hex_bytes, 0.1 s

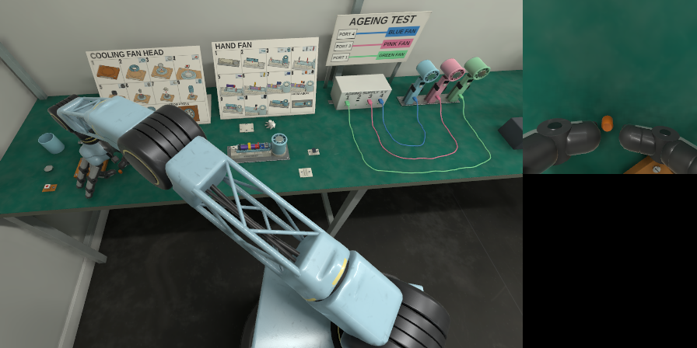R -533 776 530, -1 100 -1, -65 -2 -76, 15, tips 0 -20 158, 30 124 157, 0 18 160, -30 125 157. Camera 796, 0 83 55, 100 0 0

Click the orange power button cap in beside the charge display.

8097FA812800800800E77800800800800800800800800800800800800
